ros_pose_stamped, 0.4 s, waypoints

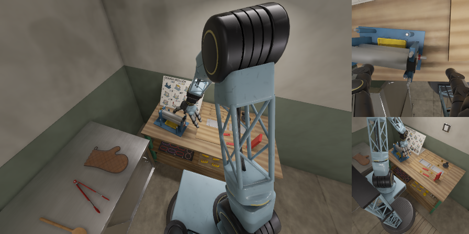R 582 338 1050, 6 17 -98, -19 -97 -18, 152, tips 0 -90 176, 30 124 157, 0 87 179, -30 124 157. Base. Head 17 52. Camera 13 249 1774, 59 17 -79, 29 -96 1
pose: {position: {x: 0.5821, y: 0.3385, z: 1.0500}, orientation: {x: -0.991, y: 0.097, z: -0.020, w: 0.086}}
gripper: {position: 0.1523}
thumb: {thumb_x: 0.0000, thumb_y: -0.0898, thumb_z: 0.1763}
index: {index_x: 0.0303, index_y: 0.1242, index_z: 0.1569}
middle: {middle_x: 0.0000, middle_y: 0.0875, middle_z: 0.1788}
ring: {ring_x: -0.0303, ring_y: 0.1244, ring_z: 0.1573}
base: {forward: 0.0000, left: 0.0000, turn_left: 0.000}
head: {pan: 0.289, tilt: 0.901}

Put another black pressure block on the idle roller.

pose: {position: {x: 0.6137, y: 0.2891, z: 1.0754}, orientation: {x: -0.994, y: -0.079, z: 0.002, w: 0.079}}
gripper: {position: 0.1243}
thumb: {thumb_x: 0.0000, thumb_y: -0.0746, thumb_z: 0.1754}
index: {index_x: 0.0303, index_y: 0.1241, index_z: 0.1568}
middle: {middle_x: 0.0000, middle_y: 0.0712, middle_z: 0.1777}
ring: {ring_x: -0.0303, ring_y: 0.1248, ring_z: 0.1572}
head: {pan: 0.287, tilt: 0.901}
